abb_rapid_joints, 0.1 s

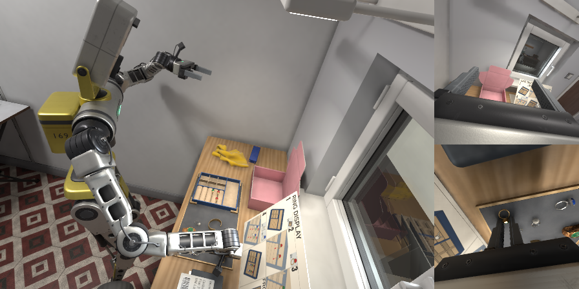R joints 29 44 -24 66 65 -81 -73, 481 -388 24, 10 27 -96, -94 35 0, 12. L joints 63 64 -31 138 53 -53 -127, 448 148 530, 85 -52 -7, -51 -85 14, 110. Torso joints 466. Base. Camera 253 -822 903, 24 77 -60, 97 -21 12
T_ROB_R: MoveAbsJ [29.4,44.0,-23.6,65.7,64.9,-80.6,-73.0], vmax, fine, tool0;
T_ROB_R: g_MoveTo 12.0;
T_ROB_L: MoveAbsJ [63.0,63.7,-31.4,137.8,52.5,-53.0,-126.9], vmax, fine, tool0;
T_ROB_L: g_MoveTo 110.0;
Set_torso [466.1];
Set_base [0.0,0.0,0.0];

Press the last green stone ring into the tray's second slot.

T_ROB_R: MoveAbsJ [29.3,44.0,-23.6,65.8,64.9,-80.6,-72.8], vmax, fine, tool0;
T_ROB_R: g_MoveTo 24.0;
Set_base [-0.2,-0.1,0.0];
